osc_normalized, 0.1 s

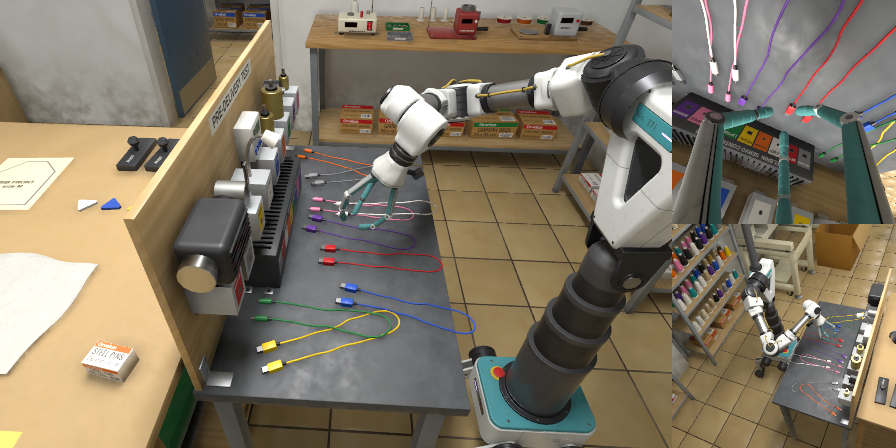R 546 -161 99, 45 -6 -89, 11 99 0, 41, tips 0 -25 200, 23 14 200, -24 14 200. Base. Camera 561 629 740, 3 -77 -64, -100 -4 1

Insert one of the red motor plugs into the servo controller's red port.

[0.081, 0.103, -0.032, 0.001, -0.035, -0.009, 0.65, 0.000, 0.028, -0.013, -0.017, -0.011, -0.013, 0.019, -0.014, -0.013, 0.000, 0.000, 0.000]
